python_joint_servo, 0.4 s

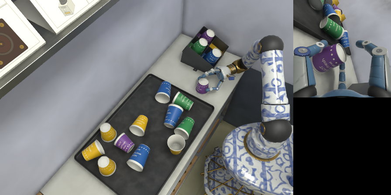R joints 81 54 -2 103 68 94 -99, 337 -324 78, 86 50 -11, 49 -72 50, 81, tips 0 -50 147, 41 24 146, -42 24 147. Torso joints 460. Base. Camera 439 492 1111, 16 -54 -83, -98 -17 -7
arm.servo_j([1.408, 0.940, -0.034, 1.796, 1.182, 1.639, -1.730])
arm.gripper.move(0.081)
arm.move_thumb(0.000, -0.050, 0.147)
arm.move_index(0.041, 0.024, 0.146)
arm.move_middle(-0.042, 0.024, 0.147)
torso.move(0.460)
base.move(0.000, 0.000, 0.000)

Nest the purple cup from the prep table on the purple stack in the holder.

arm.servo_j([1.371, 0.875, -0.063, 1.828, 1.168, 1.566, -1.707])
arm.gripper.move(0.078)
arm.move_thumb(0.000, -0.049, 0.147)
arm.move_index(0.041, 0.023, 0.146)
